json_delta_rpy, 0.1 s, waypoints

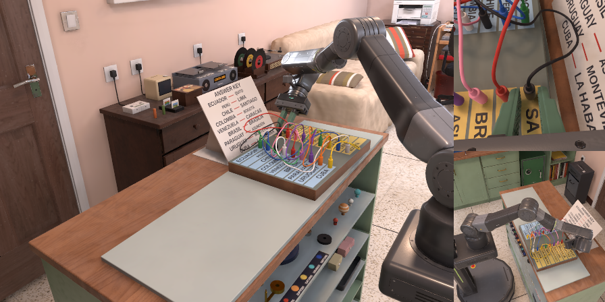R 632 -274 70, 2 71 -71, 100 -3 0, 19. Base. Camera 38 799 562, 56 -71 -43, -80 -60 -4

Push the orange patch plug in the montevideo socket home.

{"arm": {"position": {"x": -1.9, "y": -11.9, "z": 8.6}, "rotation": {"roll": 0.2, "pitch": -0.1, "yaw": 0.0}}}
